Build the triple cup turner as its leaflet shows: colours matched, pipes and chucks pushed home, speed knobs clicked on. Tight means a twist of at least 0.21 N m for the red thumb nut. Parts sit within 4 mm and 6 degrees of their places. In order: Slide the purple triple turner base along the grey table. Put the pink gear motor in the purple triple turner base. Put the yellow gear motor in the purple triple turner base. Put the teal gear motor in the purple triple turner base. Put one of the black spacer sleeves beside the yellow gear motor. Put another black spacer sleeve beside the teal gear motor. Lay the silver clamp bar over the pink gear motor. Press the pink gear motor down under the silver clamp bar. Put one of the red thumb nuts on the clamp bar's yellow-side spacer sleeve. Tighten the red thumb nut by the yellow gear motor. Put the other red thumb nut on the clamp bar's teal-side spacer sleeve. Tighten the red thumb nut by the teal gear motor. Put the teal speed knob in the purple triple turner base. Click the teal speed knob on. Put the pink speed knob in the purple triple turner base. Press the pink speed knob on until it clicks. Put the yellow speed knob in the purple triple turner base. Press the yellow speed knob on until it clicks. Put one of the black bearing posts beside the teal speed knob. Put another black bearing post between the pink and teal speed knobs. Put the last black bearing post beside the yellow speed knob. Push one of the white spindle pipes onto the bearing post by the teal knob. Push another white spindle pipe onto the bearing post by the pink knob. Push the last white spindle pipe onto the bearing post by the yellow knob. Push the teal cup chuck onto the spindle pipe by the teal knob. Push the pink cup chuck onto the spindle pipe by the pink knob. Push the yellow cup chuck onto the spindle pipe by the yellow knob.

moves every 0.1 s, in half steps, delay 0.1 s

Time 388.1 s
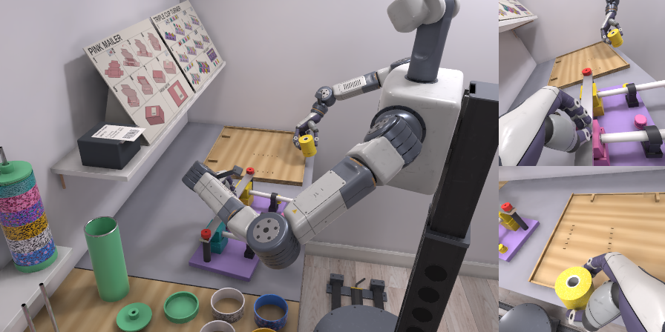C530 R563689620513573433410537522050t515513624i524578626m507579625r490541557l478541552e652612638 L489681519534593517500518402003t516461624i524444626m506443625r490459566l479461559e515642421

R494504378516532457500 Lt492513502
R494508375517532456500r500501499
R493508372518534454500
R493508365520536451500 Lt492513502
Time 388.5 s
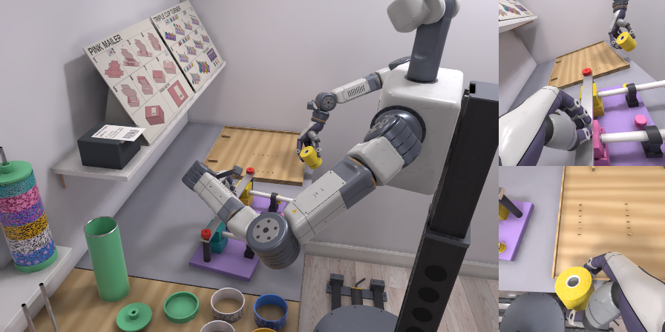C530 R563690597521575437430556544050t515513624i524578626m507579625r490542556l478542551e647615639 L489681519534593517500518402003t516462624i524444626m506444626r490459566l479461559e515642421

R492508359522538449500e375570499 Lm499499501
R493510355523538447500e341578485
R493510352524538446500
R493510352522540445500
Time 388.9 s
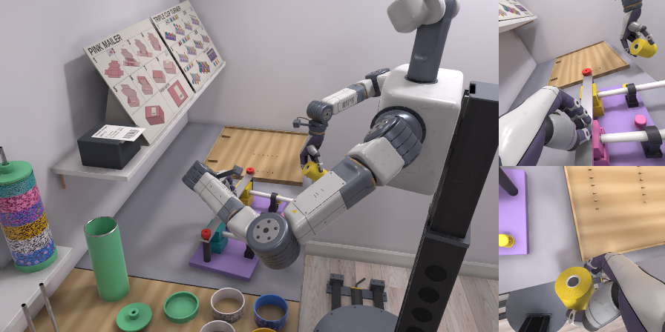C530 R564691570531576442463565566050t515513624i524578626m507579625r490542556l478542551e620629636 L489681519534593517499518402003t515462624i524444626m506444626r490459566l479461559e515642421

R494510351522540445500
R495510352521538446500e324552399 Lt493514502m500499501
R496510354521536446500e328514394
R495510369520534451500e347482401 Lm501499500
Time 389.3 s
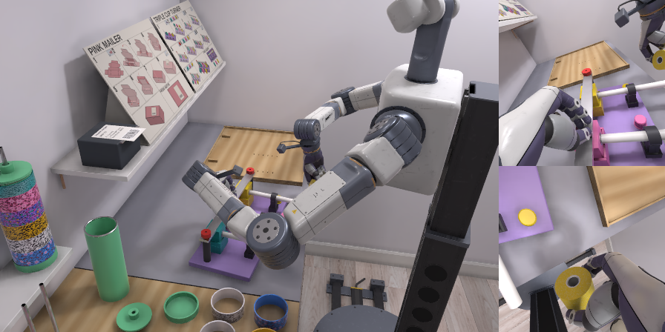C530 R564692542541571443503561579050t515513624i524578626m507579625r490542556l478542551e587639619 L489681519534593517499518402003t515462624i524444626m506444626r490459566l479461559e515642421

R493510389516530457500e380480407 Lt494514501
R485506425511522471500e421482431
R475504463504514483500e455484460
R478502489
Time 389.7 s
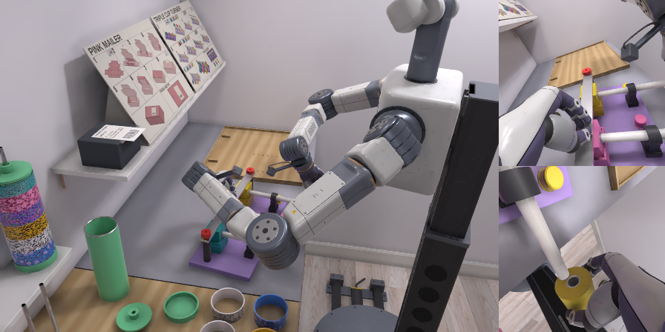C530 R563693526547567443528550582050t515513624i524578626m507579625r490542556l478542551e569636605 L489682519534593517499518402004t516462623i524444626m507443624r490459566l479461559e515642421

R487502498500502497500
Lt493513503m499500502
hold
hold
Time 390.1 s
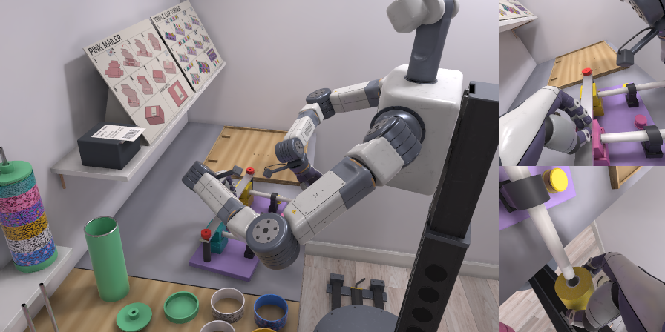C530 R562693526547567443529550582050t515513624i524578626m507579625r490542556l478542551e568635604 L489681519534593517499518402004t516463624i524444626m506444625r490459566l479461559e515642421

R484504506498498496500 Lt493512503
R476506510497496493500
R470506511
R475504507 Lt493512502m500499501
R484502506
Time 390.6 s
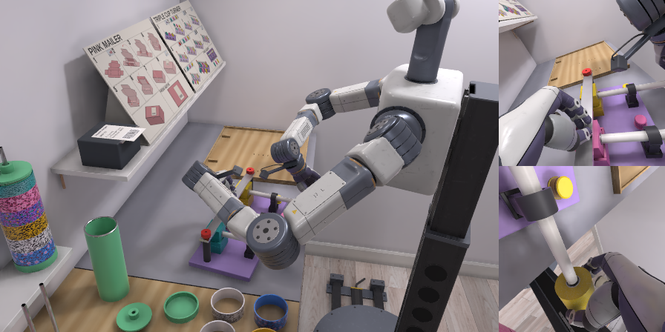C530 R558694527550565443529550582050t515513624i524578626m507579625r490542556l478542551e567635603 L489681519534593517499518402003t515462624i524444626m506444625r490459566l479461559e515642421

hold
Rt504530493i498485497r499501500
hold
hold
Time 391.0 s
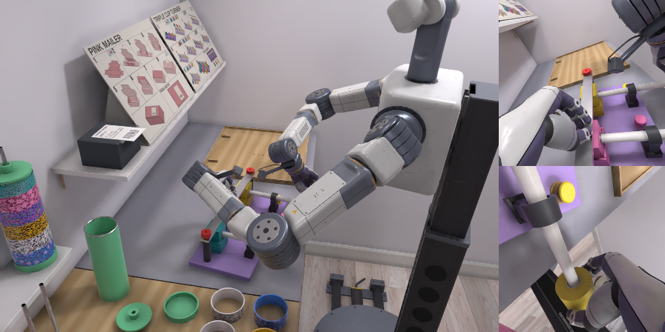C530 R558694527551565443529550582050t514513624i524578626m507579625r490543556l478542551e567635603 L489681519534593517499518402003t516462624i524444626m506444625r490459566l479461559e515642421

Rt506543487i498478495m499478494l500500501
R489500505t507549482i498474493m499475492
R481500506t507552480i498472492m499472491e493488500 Lt493513502
R470500511l501500500e488478499
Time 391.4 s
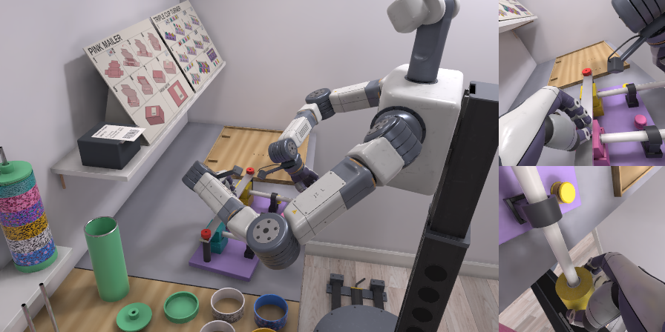C530 R558693527551564443529550582049t515514624i524578625m506579625r489543556l478542551e567635603 L489681519534593517499518402003t515462624i524444626m506444625r490459566l479461559e515642421

R461500514e482468497
R454500516e485472497 Lm501499501
R448500517e486478495 Lt494513502
R447500519
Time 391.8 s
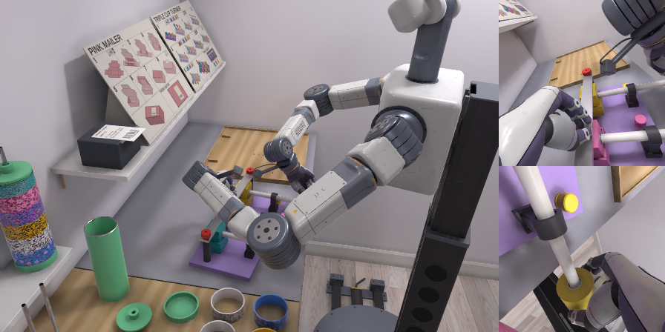C530 R553693529551564443529550582049t512514624i524577625m506579626r489543556l478542551e564630602 L489681519533593517500518402003t515461624i524444626m507444625r490459566l479461559e515642421

R449500520t511552480m499472490 Lt494514502
R453500518
R462500515 Lm499499501
R472500512
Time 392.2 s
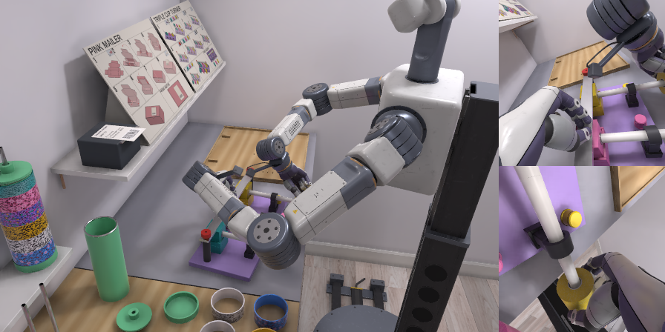C530 R548693531551564443529550582049t513514624i524577625m505579626r489543556l478542551e563629601 L489681519533593517500518402003t515462624i524444626m507444625r490459566l479461559e515642421

hold
hold
Rt511552479i497472492
R477502508
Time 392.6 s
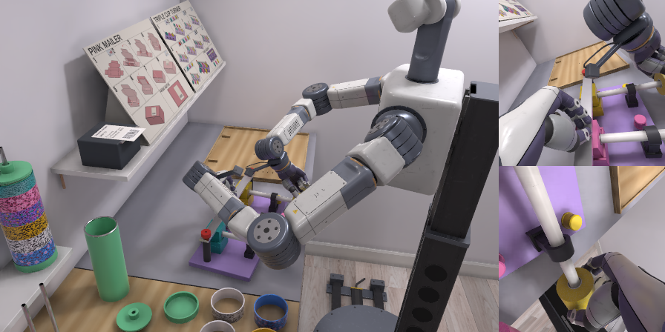C530 R548693531551564443529550582049t513514624i523577625m505579626r489543556l478542551e563629601 L489681519534593517499518402003t515462624i524444626m506444625r490459566l479461559e515642421

R473502510500504500500
R467502511
R466502513
R469502512500502500500
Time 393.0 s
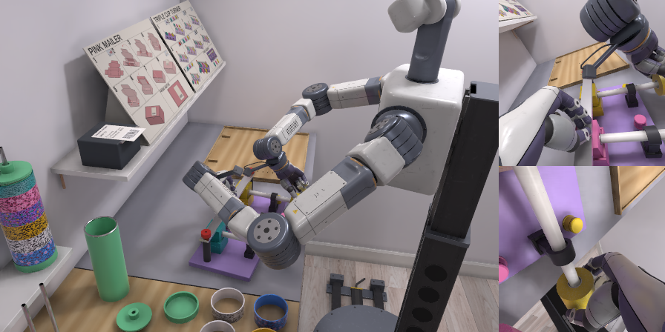C530 R546693531551564442530550581049t515514624i522578625m504578626r489543556l478542551e563629601 L489681519533593517499518402003t515462624i524444626m506444625r490459566l479461559e515642421

hold
Rt505552480 Lt495514503
hold
Lt496514503
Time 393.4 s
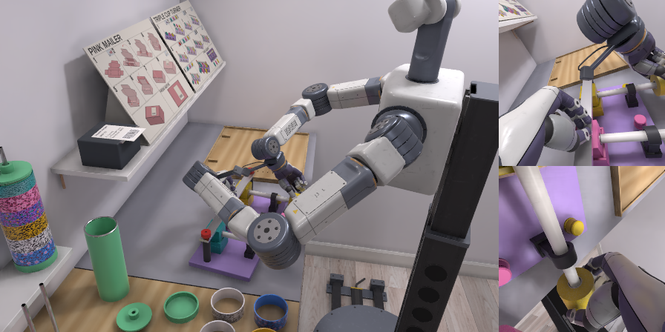C530 R545693531551563442530550581049t513514624i522578625m504579626r489543556l478542551e562629600 L489681519533593517499518402003t515461624i524444626m506443625r490459566l479461559e515642421

Rt507549482i499474493m501474490 Lt496515502
R484502506500500500500t507542487i499478495m501478492r500500499
R489502505500496500500t506534492i500482497m502482495
R493502503t506529494i500484498m501484496 Lm500499501
R497502500500496500500t505526495i500486498m501485496
